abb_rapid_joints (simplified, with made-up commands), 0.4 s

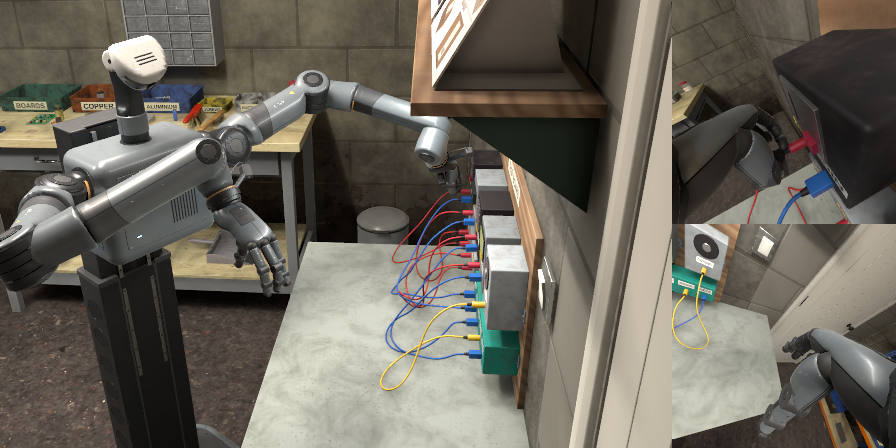R joints 80 59 -49 113 -113 95 -114, 497 -53 343, 0 0 -100, 100 0 0, 96, tips 17 -13 122, 29 106 123, 6 107 125, -18 107 121. L joints 22 108 -46 72 -108 71 -64, 395 753 194, 22 18 -96, 55 -84 -3, 0, tips 14 -44 106, 24 -53 109, 6 -45 64, -14 -42 57. Torso joints 704. Base. Camera 1382 -767 1002, -62 65 -45, 73 68 -3
T_ROB_R: MoveAbsJ [79.8,58.9,-48.6,112.8,-112.6,95.0,-114.4], v10, fine, tool0;
T_ROB_R: g_MoveTo 96.0;
T_ROB_R: Set_thumb [16.8,-12.7,121.9];
T_ROB_R: Set_index [29.1,106.0,123.5];
T_ROB_R: Set_middle [5.6,107.0,124.6];
T_ROB_R: Set_ring [-18.0,106.8,121.1];
T_ROB_L: MoveAbsJ [22.4,108.3,-46.0,72.1,-107.9,70.6,-63.6], v10, fine, tool0;
T_ROB_L: g_MoveTo 0.0;
T_ROB_L: Set_thumb [14.2,-43.6,106.3];
T_ROB_L: Set_index [24.4,-52.7,108.9];
T_ROB_L: Set_middle [5.6,-44.8,63.5];
T_ROB_L: Set_ring [-13.5,-42.5,56.6];
Set_torso [704.5];
Set_base [0.0,0.0,0.0];

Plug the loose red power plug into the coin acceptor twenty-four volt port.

T_ROB_R: MoveAbsJ [79.9,58.3,-49.0,111.8,-112.9,94.7,-114.8], v10, fine, tool0;
T_ROB_L: MoveAbsJ [23.4,106.6,-45.1,70.6,-109.3,71.2,-64.6], v20, fine, tool0;
T_ROB_L: Set_thumb [18.2,-46.2,102.8];
T_ROB_L: Set_index [23.9,-48.8,102.9];
T_ROB_L: Set_middle [5.6,-44.8,67.5];
T_ROB_L: Set_ring [-13.5,-41.0,60.6];
